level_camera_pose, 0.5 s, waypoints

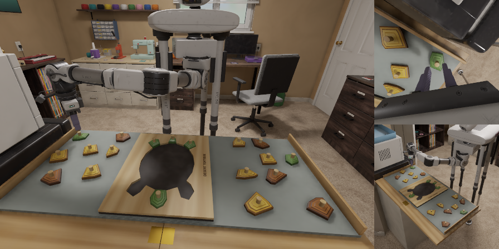R -461 376 668, 0 100 0, -63 0 78, 29. Base. Camera 449, 0 48 88, 100 -1 0
R385594417500600500437500578029 B500500500

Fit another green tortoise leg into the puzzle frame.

R385602417500600500438500578029
